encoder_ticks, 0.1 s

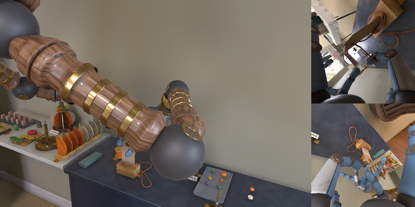R joints 84 63 -101 114 84 -70 -64, 572 -299 240, 13 51 -85, -7 86 50, 20, tips 0 -20 163, 146 0 157, 0 20 163, -144 0 160. L joints 14 44 -69 68 88 -64 -58, 659 -213 162, -19 -76 -62, -5 64 -76, 31, tips 0 25 163, 146 0 158, 0 -25 162, -146 0 158. Torso joints 521. Base. Camera -229 -818 746, 80 49 -35, 53 -85 3
3004,2765,904,3349,2998,1256,1325,20,0,-20,163,146,0,157,0,20,163,-144,0,160,2207,2553,1259,2821,3052,1325,1382,31,0,25,163,146,0,158,0,-25,162,-146,0,158,521,0,0,2048

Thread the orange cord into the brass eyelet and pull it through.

3004,2764,903,3348,2997,1257,1325,20,0,-20,163,146,0,157,0,20,163,-147,0,156,2239,2563,1250,2855,3057,1306,1400,30,0,25,163,146,0,157,0,-25,162,-146,0,157,521,0,0,2048
